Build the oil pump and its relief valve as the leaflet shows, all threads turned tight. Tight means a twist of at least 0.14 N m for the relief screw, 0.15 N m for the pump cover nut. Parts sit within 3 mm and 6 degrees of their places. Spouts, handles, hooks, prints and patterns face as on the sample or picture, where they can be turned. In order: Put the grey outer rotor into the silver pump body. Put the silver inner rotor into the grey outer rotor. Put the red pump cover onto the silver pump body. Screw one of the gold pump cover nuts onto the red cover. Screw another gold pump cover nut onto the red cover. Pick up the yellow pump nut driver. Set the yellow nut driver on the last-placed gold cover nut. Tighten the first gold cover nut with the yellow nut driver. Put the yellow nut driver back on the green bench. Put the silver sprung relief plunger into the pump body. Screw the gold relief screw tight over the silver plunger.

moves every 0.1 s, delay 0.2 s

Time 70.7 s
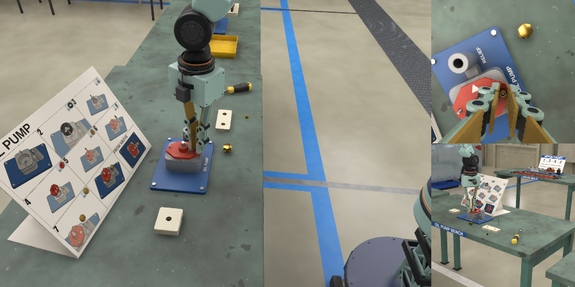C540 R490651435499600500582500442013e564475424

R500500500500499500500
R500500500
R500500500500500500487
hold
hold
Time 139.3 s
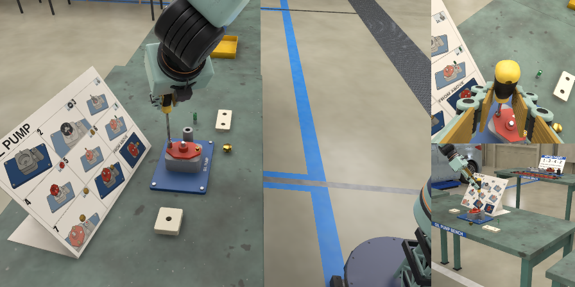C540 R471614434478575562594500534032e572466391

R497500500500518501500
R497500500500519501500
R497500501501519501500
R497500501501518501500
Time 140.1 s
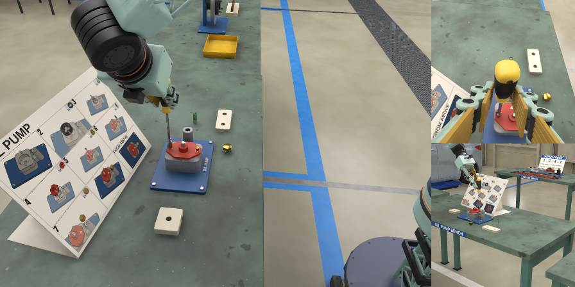C540 R468614433515575565597501477033e555486390

hold
R500500500500502500500
hold
hold
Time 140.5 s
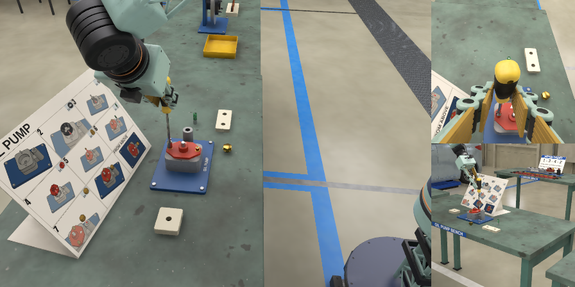C540 R468614433516575564597501476032e554488390

R500500501500498500490
R501500500500494500500
R501498500
R500496499500498500500
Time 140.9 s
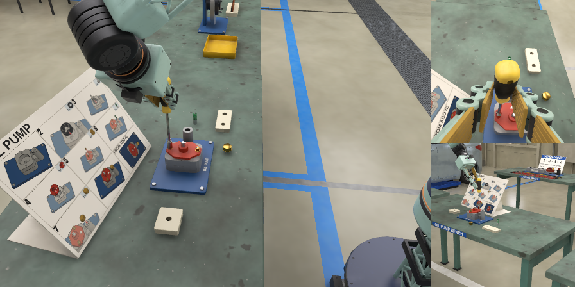C540 R468614433515575565597501477032e555487390

R499494500
R500492500
R500490500
R500489500
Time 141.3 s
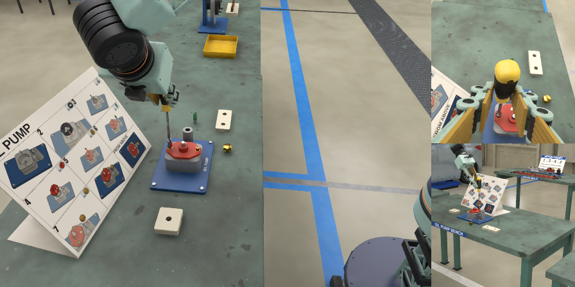C540 R468613433512575565598501481032e556485390

R501487500
R503485499
R512482498500504500500
R524480497500509500500
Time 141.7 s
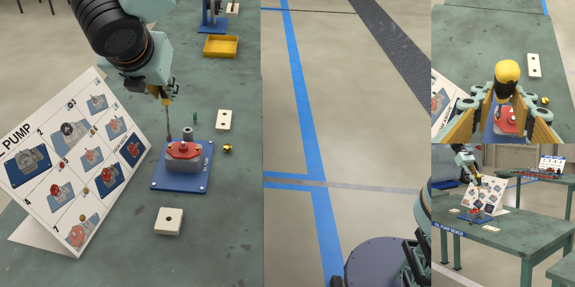C540 R469607433512575565598501482032e558482390

R536488497500513499500
R540502496500516499500
R530516497500514498500
R518522498500510497500
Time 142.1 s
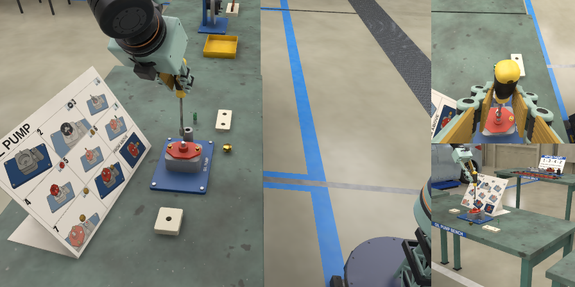C540 R481601432519576563595502468032e563475391

R507520500
R502513500
R500506500
R500502500500500501500
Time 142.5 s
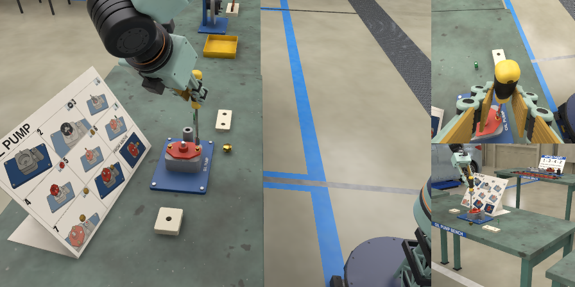C540 R488609431529574560590500457032e561479391

hold
hold
hold
R500502500
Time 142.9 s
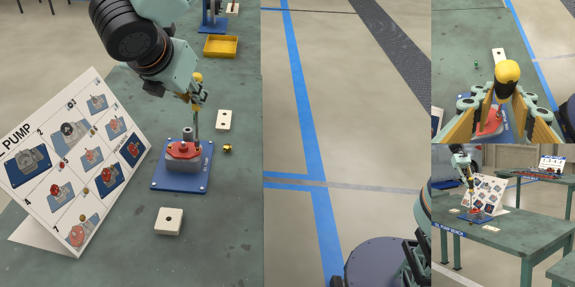C540 R488610431528575560590501457032e560479391

R500504500
R500504501500502500500
R500503501500504500500
R500502501500502500500
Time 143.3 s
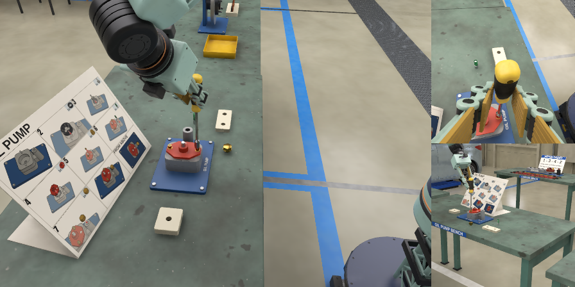C540 R488611431528575560590501457032e560480391

R500501500500497500500
R500500499500494500500
R500499498500494500500
R500499499500498500500
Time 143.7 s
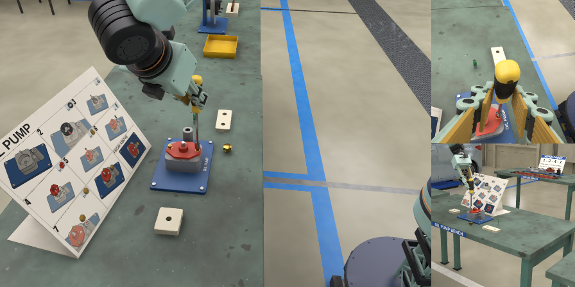C540 R488612431528575560590500457032e559481391

R500499500500503500500
R500500500499504500500
R500501500
R500502500
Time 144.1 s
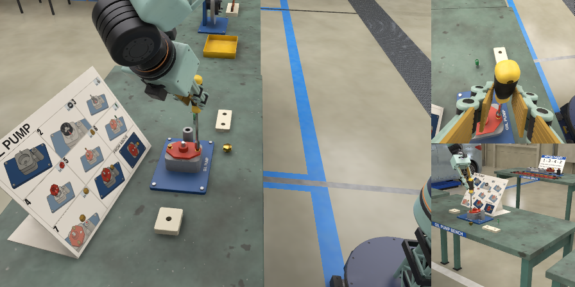C540 R488612431527575561591501458032e560480391

R500503500
R500504500
R500504500
hold
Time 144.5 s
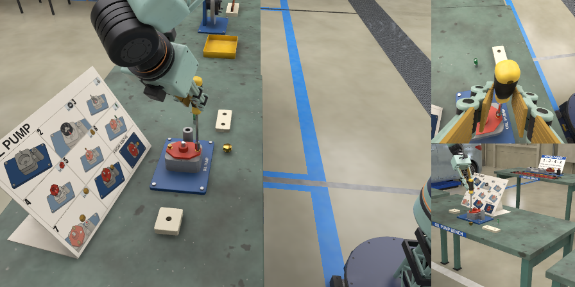C540 R488613431528575560591500458032e559480391

hold
hold
R499500501500508500504
R498500501500516500500
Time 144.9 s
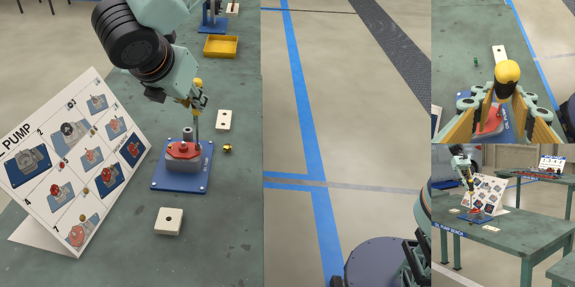C540 R488614431528575560591500458032e559481391

R497501502500519499500
R498500502501519500500
R498501503501518500500
R498501503501518500500
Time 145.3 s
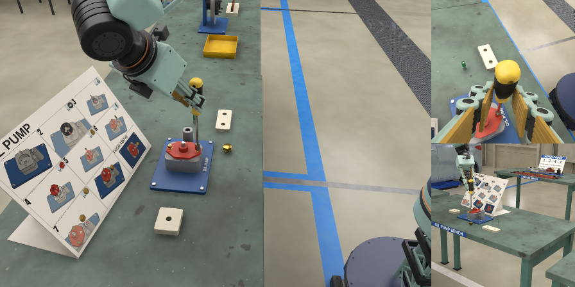C540 R487614431539575553580499441032e554488395

R498501503501518501500
R499501503501518502500
R499501503501518502500
R498501503501519501500
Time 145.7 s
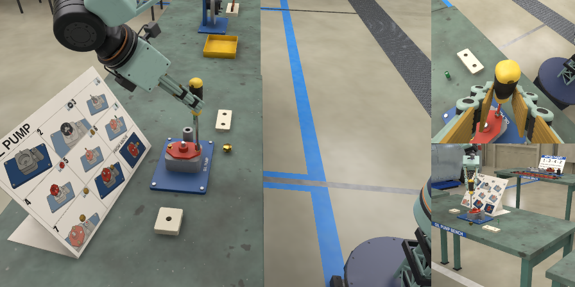C540 R486614432554574540561499421032e546499402

R499501504501519501500
R499501504500519501500
R499501504500520501500
R499501503501519501500
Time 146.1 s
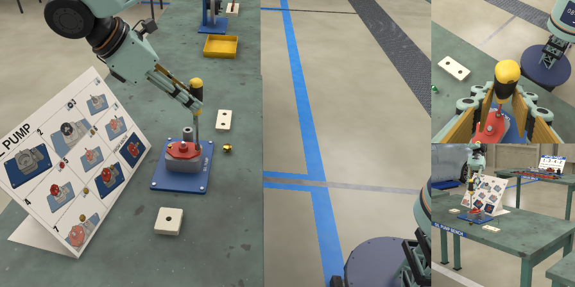C540 R485614434563574523534500406032e542507410

R500501502501512501500
hold
hold
R500501501500504500490
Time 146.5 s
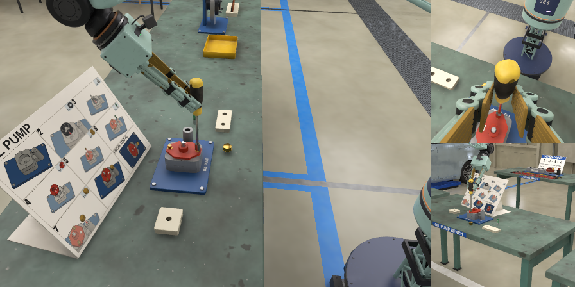C540 R485614435566575509514500401032e540512417

R500501502500508500500
R500501502500510500500
R500501502500509500500
R500500501500506501500
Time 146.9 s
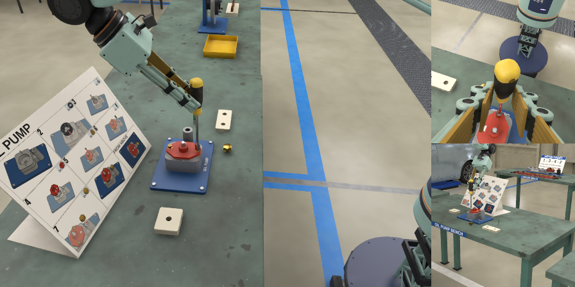C540 R485614435567574506509500400032e540513419

hold
hold
hold
hold
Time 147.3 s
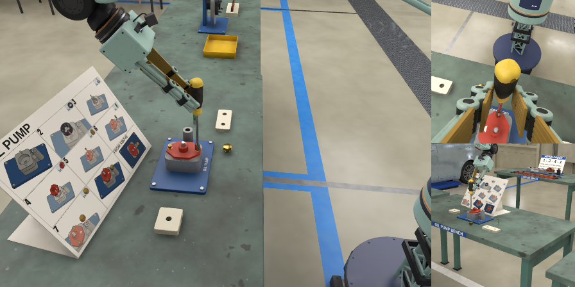C540 R485614435566575501501500400031e540513422

hold
R501501501500501500510
R501501501501500500508
hold
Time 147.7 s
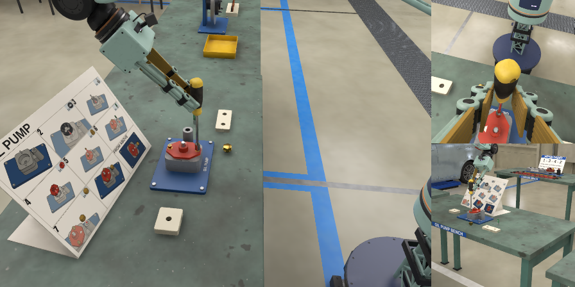C540 R485614435566575500500500400031e540513422

hold
R500500500500501500500
hold
R500500499500497500500
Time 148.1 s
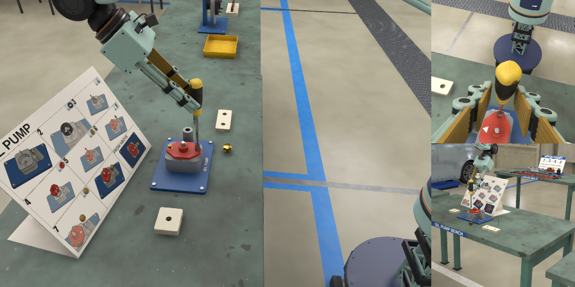C540 R485614436566575501501501400040e540513422

R500500498500490500500
R500500497500486500500
R500500497501485500500
R500499497501484500500
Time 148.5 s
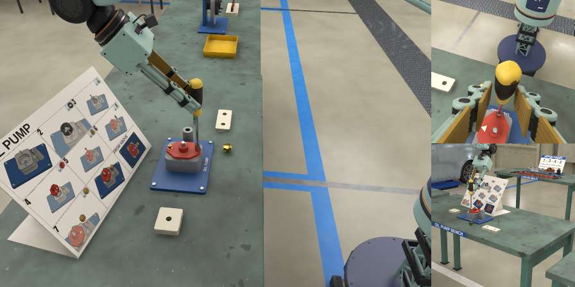C540 R485614435566575504507500400040e540512420

R500499497500484500500
R501499498500485500500
R501500498501485501500
R501500497501488501500
